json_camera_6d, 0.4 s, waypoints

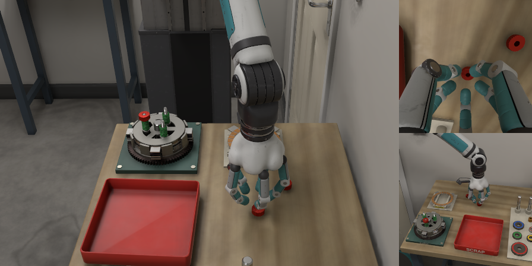R 110 119 945, 5 80 59, 72 38 -58, 31, tips 0 -24 146, 22 -7 146, 14 19 146, -13 19 146, -22 -8 146. Base. Camera 1562, -5 -80 -59
{"arm": {"position": [0.110, 0.119, 0.945], "rotation": [0.688, -0.458, 0.564, 0.724, 0.380, -0.575], "gripper": 0.031, "thumb": [0.000, -0.024, 0.146], "index": [0.022, -0.007, 0.146], "middle": [0.014, 0.019, 0.146], "ring": [-0.013, 0.019, 0.146], "little": [-0.022, -0.008, 0.146]}, "base": [0.000, 0.000, 0.000]}

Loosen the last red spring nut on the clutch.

{"arm": {"position": [0.041, 0.055, 0.976], "rotation": [0.939, -0.243, 0.244, 0.340, 0.546, -0.766], "gripper": 0.031, "thumb": [0.000, -0.024, 0.146], "index": [0.022, -0.007, 0.146], "middle": [0.014, 0.020, 0.146], "ring": [-0.014, 0.019, 0.146], "little": [-0.022, -0.008, 0.146]}, "base": [0.000, 0.000, 0.000]}
